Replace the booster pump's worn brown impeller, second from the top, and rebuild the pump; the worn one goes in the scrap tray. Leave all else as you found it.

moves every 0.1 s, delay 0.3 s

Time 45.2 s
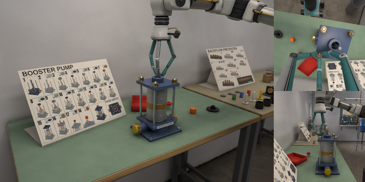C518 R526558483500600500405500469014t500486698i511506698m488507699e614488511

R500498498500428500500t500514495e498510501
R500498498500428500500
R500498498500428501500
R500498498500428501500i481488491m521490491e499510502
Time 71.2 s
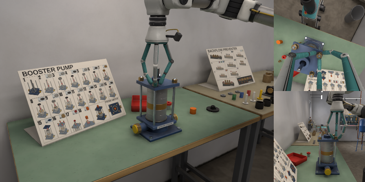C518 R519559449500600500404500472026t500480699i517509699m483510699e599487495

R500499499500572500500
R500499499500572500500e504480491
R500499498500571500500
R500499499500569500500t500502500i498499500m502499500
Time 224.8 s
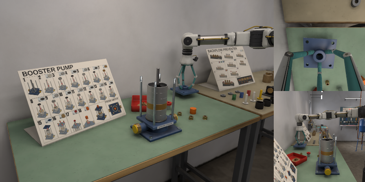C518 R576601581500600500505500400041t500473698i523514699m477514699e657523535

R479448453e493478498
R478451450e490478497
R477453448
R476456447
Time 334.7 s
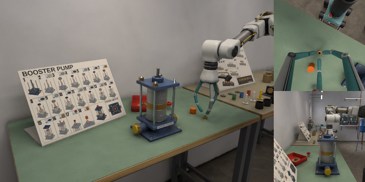C518 R585606495500600500414500448028t500480699i518510699m483510699e662506535

hold
hold
R499500499
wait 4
R500506498
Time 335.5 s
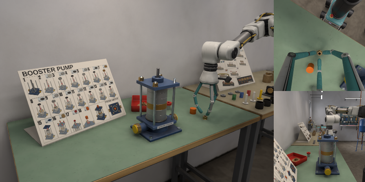C518 R585607495500600500416500446028t500480699i518510699m483510699e662507535

R500512498e498506500
R500517498e497508500
R499515499
R500510498
hold
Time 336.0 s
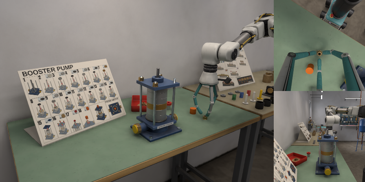C518 R585609495501600500416500446028t500480699i518510699m483510699e661508535

hold
Rt500501500i499499500m502499500
Rt500504500i497498500m504498500
hold
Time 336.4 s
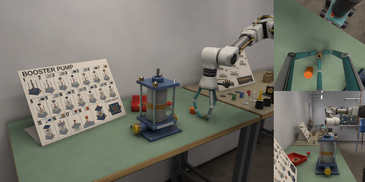C518 R585614495500600500416500446028t500480699i518510699m483510699e660510535

Rt500504500i497498500m504498500
Rt500504500i497498500m503498500
Ri497498500
Rt500499500i500501500m501499500
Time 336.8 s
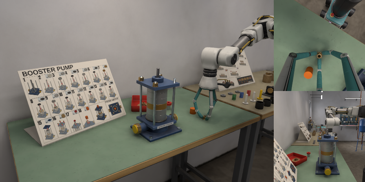C518 R585614495500600500416500446021t500483699i515508699m486508699e660510535

Rt500505498i492496497m509494496
Rt500512495i484491493m517490492
Rt500517494i479488491m522487490
hold
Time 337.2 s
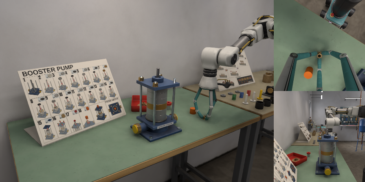C518 R585614495500600500416500446018t500484699i514508699m488507700e660510535

hold
R499495499
R499490499501498500500
R499484499501492500500
R499480498501484500500
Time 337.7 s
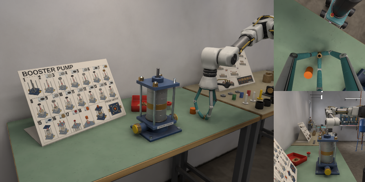C518 R585614495500600500416500446014t500487698i512507698m490507698e660510535

R497475497500474500500
R495471495500467500500
R491466493500463500500
R488463490500461500500e494476496
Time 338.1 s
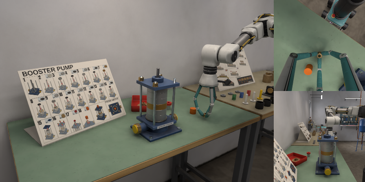C518 R584610495500600500420500440014t500487698i512507698m490507698e660507535

R484461487500461500500e489474495
R481460485500461500500
R479460484500461500500
R478460483500460499500
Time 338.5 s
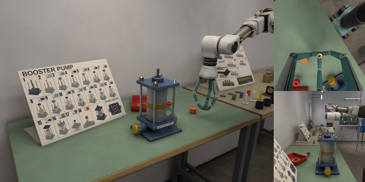C518 R582599493500600500450500413014t500487698i512507698m490507698e659501534

R477461482500460500500
R476463481500461500500e480484491
R475464481500461500500e479484490
R475464480500461500500
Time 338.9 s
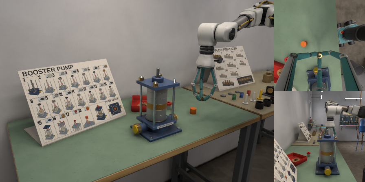C518 R575586488500600500494500400014t500487698i512507698m490507698e653493532

R474465479500461500500
R473466479500461500500i479489492m519487492
R472466479500461500500
R472467478500460500500e472492485
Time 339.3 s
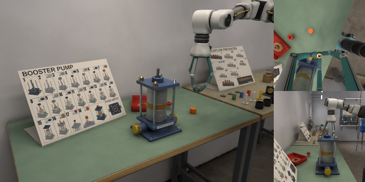C518 R567574482500600500539500408014t500487698i512507698m490507698e645487528

R471469478500460500500e472492484
R472471478500460501500
R472473479500461501500i481489491m521488491
R475477480500461501500
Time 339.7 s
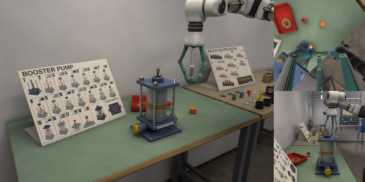C518 R558563476500600500576500435014t500487698i511507698m489506699e635485523

R477481482500461500500
R479486484500461500500e477505487
R482490485500461500500e480504488
R484495486500461500500
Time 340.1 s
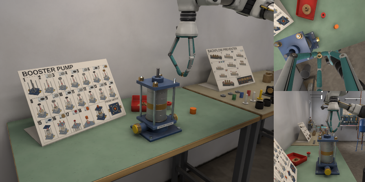C518 R548554469500600500597500476014t500487698i512507698m489506699e626484518

R488501489500466501500
R491507493500472501500
R495507496500482501500
R498504497
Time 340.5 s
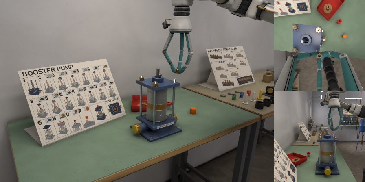C518 R542550464500600500598500521014t500487698i512507698m489506699e618485514

hold
hold
hold
hold
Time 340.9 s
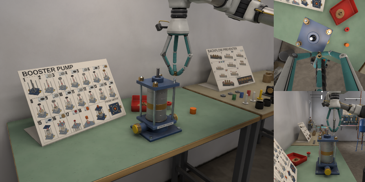C518 R539552463500600499589501545014t500487698i512507698m489506699e616489513

R500500499
R500502499
R500505499
R500506499
R500507498i481488491m521488491
R500506498
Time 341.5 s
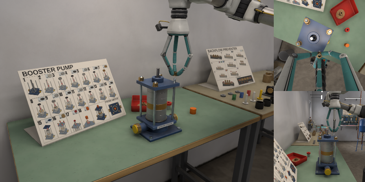C518 R539552463499600499589501546014t500487698i512507698m489506699e616489513

R500506498
R500506498
R500507499
R500507499
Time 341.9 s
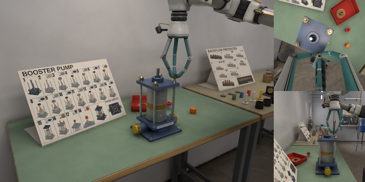C518 R539555463499600499589501546014t500487698i512506698m489506699e616490514

R499506499
R500504499
hold
R500501499
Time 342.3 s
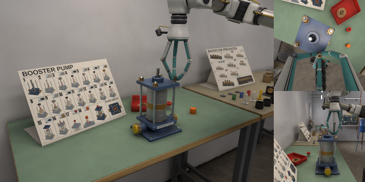C518 R539557463500600499589501546014t500487698i512506698m490506699e616492514

Re500496499
hold
hold
hold
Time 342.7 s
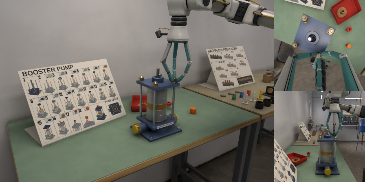C518 R539558463499600499589501546013t500486698i512506698m489506699e616493514

R499499499500515500500
R499499499500532500500
R499499499500552500500
R500499499500565500500e502484496
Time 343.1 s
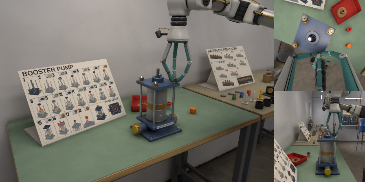C518 R539558463500600499589501546013t500486698i512506698m489506699e616491514

R500499499500573499500
R500499499500575499500e503479494
R500499499501576500500
R500499499501576500500e504478493
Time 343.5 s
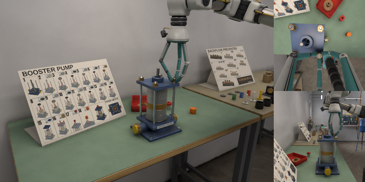C518 R539559463500600499600500499013t500487698i512506698m489507699e616489513

R500499499501576500500
R500499499500576500500e503478491
R500499499500576500500e503476489
R500499499500576500500t500514495i480489491m520487490
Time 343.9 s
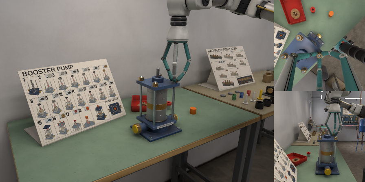C518 R539559462500600500563500422014t500487698i512506698m490507699e617482511

R501499499500576500500e503476487
R501499499500576500500e503475485
R501499499500576500500
R501499498500576500500e502473481
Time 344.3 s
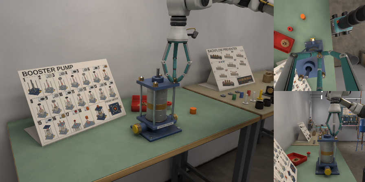C518 R539559463500600500480500402014t500487698i512506698m490507699e618474508

R500499498500576500500
R500499498500576500500e501472476
R500499498500575500500e501473474
R500499498500575500500e501472471
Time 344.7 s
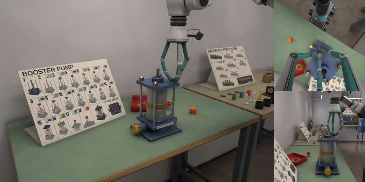C518 R539559463500600500411500454014t500487698i512507698m490507699e619465502

R500499498500576500500i479490491m519486491e500473468
R500499498500576500500
R500499498500576500500
R500499499500576500500e499486479
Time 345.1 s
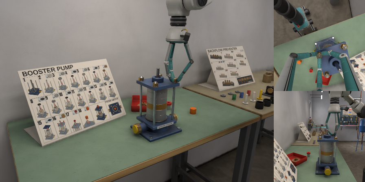C518 R539559463500600500408500539014t500487698i512506698m490507699e620455494

R500498499500576500500e499493487
R500498499500569500500t500511497i484492494m515490494e499499497
R499499499500538500500t500504499i495497498m505497498
R499499498500501500500t500499500i501500500m499500500
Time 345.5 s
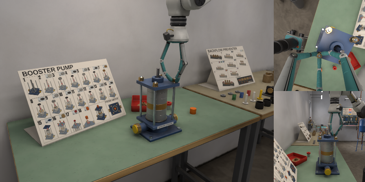C518 R539559463500600500472500596014t500487698i512507698m489506699e620447483

R499499498500465500500i501501500m499501500
R500499498500444500500t500498500i502501500m499501500
R500499499500434500500t500498500m499501500e499526533
R500499499500430500500i501500500
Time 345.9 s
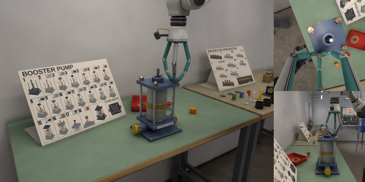C518 R539559463500600499524501597016t500486698i512507698m488507699e620447484

R500499498500429500500m501500499e498527527
R500500498500429501500
R500500499500429501500t500499500i501500500m498502500e498527523
R500499499500429500500
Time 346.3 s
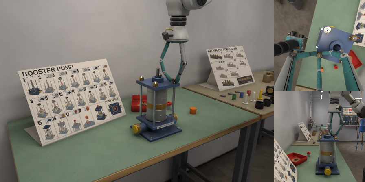C518 R539558463500600500456501590021t500483699i515509699m486508699e620455494

R500499498500429500500i501501500e496527518
R499499498500429500500
R499499498500429500500i501501500m499500500e497524514
R500499499501428500500t500499501i501500501
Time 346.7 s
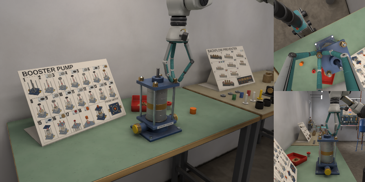C518 R539559463500600500404500529023t500482698i515509699m485509699e619464502

R500499498501428500500t500498501i501500501
R500500498500428500500e498524512
R500500499500429500500m499500500
R500499499500429500500
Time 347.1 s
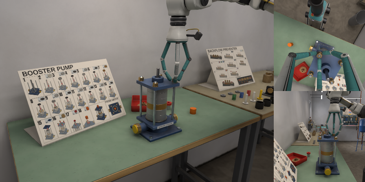C518 R539558463500600500414500448025t500482699i516510699m484509699e618473507

R500499498500429500500e496521507
R500499498500429500500
R500500498500429500500e497517505
R500499499500429500500
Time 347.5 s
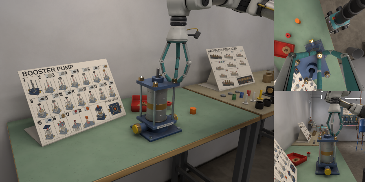C518 R539559463500600500481500402027t500480699i517510700m483509699e617481511

R500499498500428500500
R499499499500428501500e497517504
R499500498500428501500
R500500499500431501500t500503500i497499500m502499500
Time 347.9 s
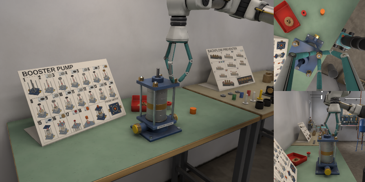C518 R539559463500600500559500419027t500480699i517510700m483510699e616487513

R500499498500443500500t500505500i495497500m504498500
R500499498501459500500t500505500
R500499498501476500500t500504500i496498500m504498500
Rt500501500i498499499m501500500
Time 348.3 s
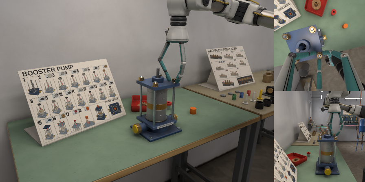C518 R539559463500600499599500490026t500481699i517509700m483509699e615493514

Rt500506498i492495497m507496498
Rt500510496i486491494m512493495
Rt500512495i484490493m515492494
hold
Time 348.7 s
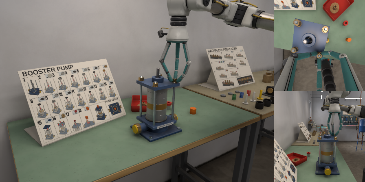C518 R539559463500600500596500527017t500485700i513508700m487507699e614496514

Rm513493495
Ri486491494
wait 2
R500498498500516500500e501494499
R500498498500532500500
R500498498500551500500
R500499498500562500500e503486498
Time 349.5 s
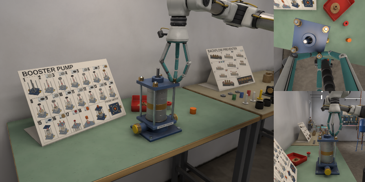C518 R539559463500600500596500527014t500487698i511507699m488507699e614496514

R500499498500569500500
R500499498500572500500
R500498498500573500500t500511497i484492494m511491495e503482496
R500498498500573500500
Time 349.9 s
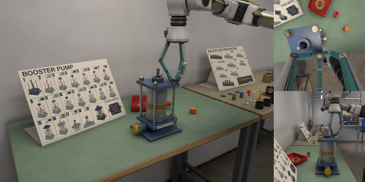C518 R539559463500600500598500479014t500487698i512506699m489507699e615493514

R500499498500573500500e504480495
R500499498500573500500
R500499498500573500500e502479492
R500499498500573500500
